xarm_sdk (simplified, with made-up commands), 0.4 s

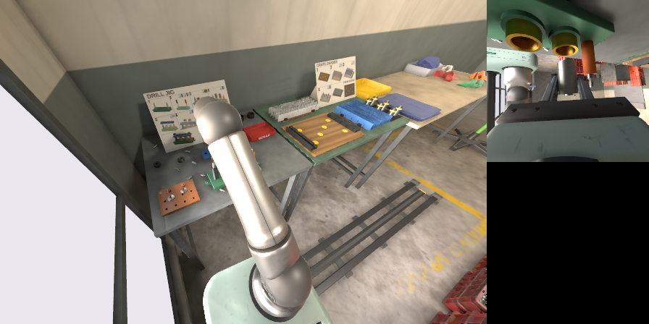R 493 -63 108, -66 -48 -58, 59 -81 0, 35. Base. Head -22 46. Camera 8 120 599, 64 -26 -72, -37 -93 0
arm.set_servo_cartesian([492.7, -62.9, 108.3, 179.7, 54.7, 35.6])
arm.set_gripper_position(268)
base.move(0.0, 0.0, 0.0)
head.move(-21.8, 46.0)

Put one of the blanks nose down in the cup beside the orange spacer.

arm.set_servo_cartesian([492.7, -61.9, 100.6, 179.5, 54.8, 35.3])
arm.set_gripper_position(168)
base.move(0.1, -0.1, 0.0)
head.move(-21.7, 46.0)
